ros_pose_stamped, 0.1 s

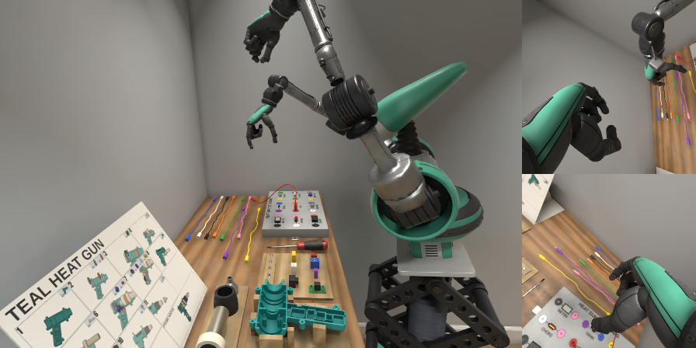R 541 -33 339, -20 -1 -98, 87 46 -18, 49, tips 15 3 125, 15 91 125, 6 43 74, -10 40 66, -21 39 60. L 477 136 598, 34 20 -92, -72 68 -12, 11, tips 18 -28 106, 18 -65 108, 6 -43 75, -10 -40 66, -21 -39 60. Base. Camera 126 1005 536, 37 -89 -27, -93 -37 -5
right_pose: {position: {x: 0.5412, y: -0.0334, z: 0.3387}, orientation: {x: -0.518, y: -0.850, z: 0.054, w: 0.085}}
right_gripper: {position: 0.0493}
right_thumb: {thumb_x: 0.0151, thumb_y: 0.0027, thumb_z: 0.1246}
right_index: {index_x: 0.0147, index_y: 0.0906, index_z: 0.1251}
right_middle: {middle_x: 0.0059, middle_y: 0.0433, middle_z: 0.0745}
right_ring: {ring_x: -0.0097, ring_y: 0.0398, ring_z: 0.0664}
right_little: {little_x: -0.0209, little_y: 0.0387, little_z: 0.0597}
left_pose: {position: {x: 0.4772, y: 0.1364, z: 0.5977}, orientation: {x: -0.400, y: 0.894, z: 0.022, w: 0.199}}
left_gripper: {position: 0.0110}
left_thumb: {thumb_x: 0.0178, thumb_y: -0.0285, thumb_z: 0.1061}
left_index: {index_x: 0.0179, index_y: -0.0655, index_z: 0.1076}
left_middle: {middle_x: 0.0061, middle_y: -0.0434, middle_z: 0.0745}
left_ring: {ring_x: -0.0101, ring_y: -0.0401, ring_z: 0.0659}
left_little: {little_x: -0.0213, little_y: -0.0388, little_z: 0.0596}
base: {forward: 0.0000, left: 0.0000, turn_left: 0.000}

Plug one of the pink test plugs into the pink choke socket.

right_pose: {position: {x: 0.5575, y: -0.0093, z: 0.2907}, orientation: {x: -0.542, y: -0.828, z: 0.051, w: 0.136}}
right_thumb: {thumb_x: 0.0146, thumb_y: 0.0024, thumb_z: 0.1245}
right_index: {index_x: 0.0147, index_y: 0.0908, index_z: 0.1251}
right_middle: {middle_x: 0.0059, middle_y: 0.0433, middle_z: 0.0744}
right_ring: {ring_x: -0.0100, ring_y: 0.0399, ring_z: 0.0671}
right_little: {little_x: -0.0206, little_y: 0.0386, little_z: 0.0598}
left_pose: {position: {x: 0.4776, y: 0.1364, z: 0.5975}, orientation: {x: -0.400, y: 0.894, z: 0.022, w: 0.199}}
left_thumb: {thumb_x: 0.0175, thumb_y: -0.0289, thumb_z: 0.1057}
left_index: {index_x: 0.0178, index_y: -0.0656, index_z: 0.1076}
left_middle: {middle_x: 0.0061, middle_y: -0.0435, middle_z: 0.0746}
left_ring: {ring_x: -0.0100, ring_y: -0.0402, ring_z: 0.0663}
left_little: {little_x: -0.0210, little_y: -0.0388, little_z: 0.0599}
base: {forward: 0.0000, left: 0.0000, turn_left: 0.001}
